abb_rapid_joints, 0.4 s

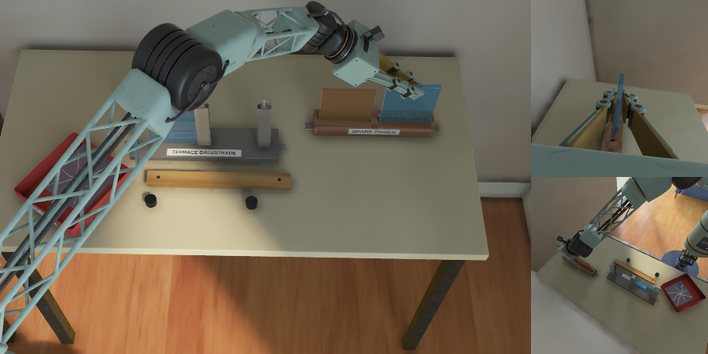R joints 38 65 60 -70 41 -77, 837 -887 169, 0 -78 -62, -100 -1 0, 10. Torso joints 161. Camera -313 -532 1614, 52 0 -85, 2 -100 1
MoveAbsJ [37.7,65.5,60.2,-70.0,41.0,-77.4], vmax, fine, tool0;
g_MoveTo 10.1;
Set_torso [160.8];

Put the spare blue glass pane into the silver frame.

MoveAbsJ [37.7,60.8,59.7,-64.4,43.0,-84.7], vmax, fine, tool0;
g_MoveTo 6.6;
